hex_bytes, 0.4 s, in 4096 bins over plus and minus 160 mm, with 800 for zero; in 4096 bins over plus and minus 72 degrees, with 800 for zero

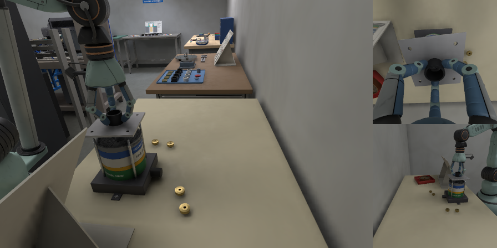R -199 230 492, -1 100 1, 64 0 77, 33, tips 0 -25 146, 21 12 146, -21 12 146. Base. Camera 431, -2 47 88, 100 5 0

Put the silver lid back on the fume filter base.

7F57FB813800800800DED800800800800800800800800800800800800
